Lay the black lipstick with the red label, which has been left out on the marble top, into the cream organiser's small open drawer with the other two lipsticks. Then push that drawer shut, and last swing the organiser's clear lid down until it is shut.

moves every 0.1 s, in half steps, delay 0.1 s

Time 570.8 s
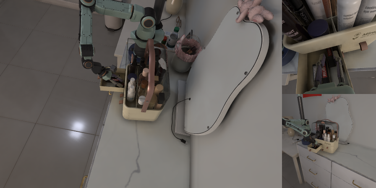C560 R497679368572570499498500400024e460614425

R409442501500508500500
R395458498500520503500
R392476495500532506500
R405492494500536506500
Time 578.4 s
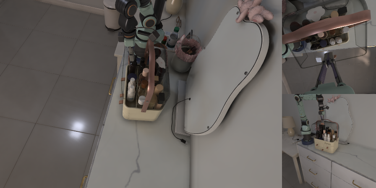C560 R509621358519598500499500400000e500567421

R455562500500500472500
R460566500498500470500e411556499
R466570500498500470500
R473572502498500470500
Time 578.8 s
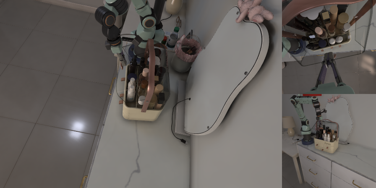C560 R502631358534594500499500400000e487575421

R482574502500500472500
R489576500500500472500
R497578500500500472500
R506576500500500472500
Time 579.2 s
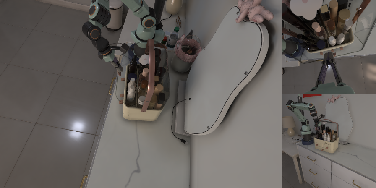C560 R499643358548587499499500400000e476586420

R511574500500500472500
R514564500500500475500
R517554500500500477500
R514540500500500483500
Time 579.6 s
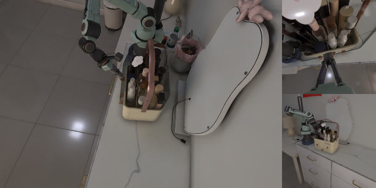C560 R501654358561579499499500400000e468596420

R513528498500500486500
R508520500
R506516500
R506516500
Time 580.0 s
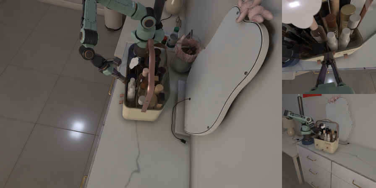C560 R502658358567575499499500400000e466601420

R506518500
hold
hold
hold
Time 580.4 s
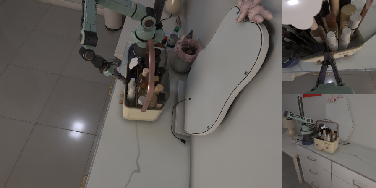C560 R503659358567574499499500400000e466601420

R486498500
R469484503500504503540
R445468505501510504540
R425454511500518506540
R410452515500528508540
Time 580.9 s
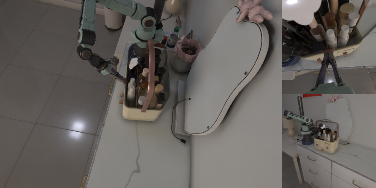C560 R498656358566575498496500400014e467598421

R403456519501534510540
R411462519501532510540
R429472515501526507540
R456482510501516504526
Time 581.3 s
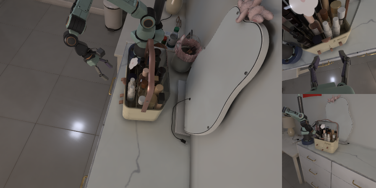C560 R483650361561578487479500402076e469593428

hold
hold
R497500500
hold
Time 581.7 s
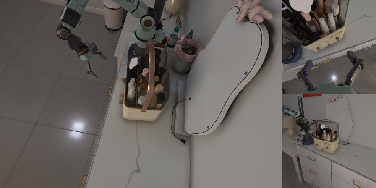C560 R479648362560579485474500403092e470592429

hold
hold
hold
hold
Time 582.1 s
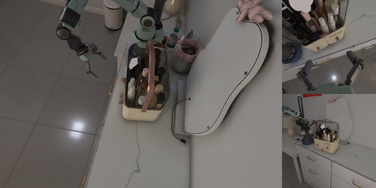C560 R479648362560579485474500403092e470592428

hold
hold
hold
hold
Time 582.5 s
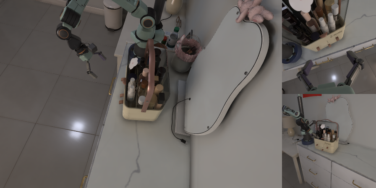C560 R479648362560579485475500403092e470592428

done
